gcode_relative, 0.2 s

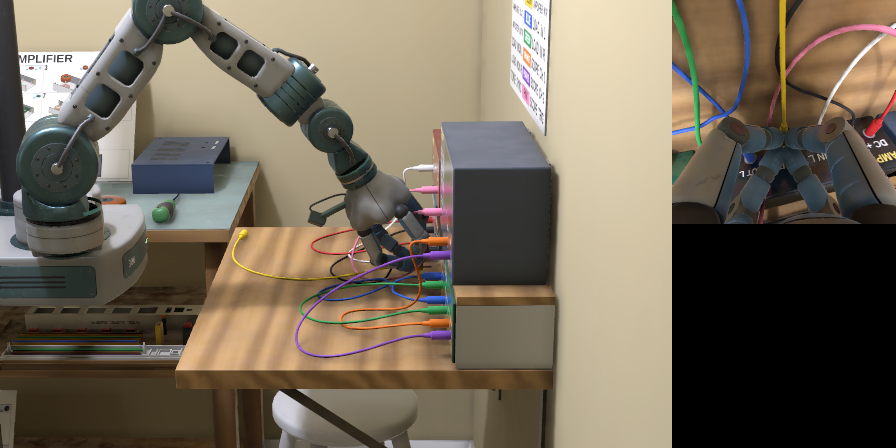R 622 -21 47, 50 17 -85, 62 61 49, 4, tips 0 -14 155, 14 0 155, 0 9 153, -10 0 154. Base. Camera 567 -1697 604, -4 96 -29, 100 3 -2

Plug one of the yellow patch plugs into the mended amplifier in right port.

G91 G1 X5.5 Y0.6 Z0.0 A-0.1 B-0.2 C0.5 S0.0
